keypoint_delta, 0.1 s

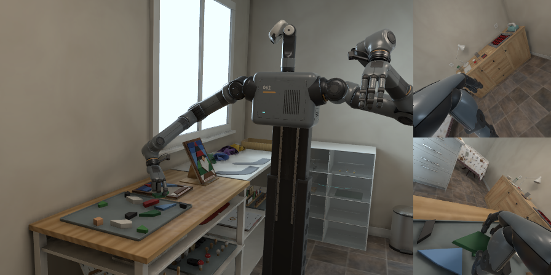R -204 515 1563, 0 100 0, 40 0 -92, 23, tips 17 19 108, 26 73 109, 6 45 65, -13 41 58. L 495 46 1077, 0 100 0, 47 0 88, 96, tips 17 13 122, 29 -106 123, 6 -107 125, -18 -107 121. Base. Camera 603, 0 15 99, 100 -3 0

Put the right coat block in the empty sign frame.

R464478516514500487486500511t501504499i500496499m500500501r500500500 L500500500 B500500500
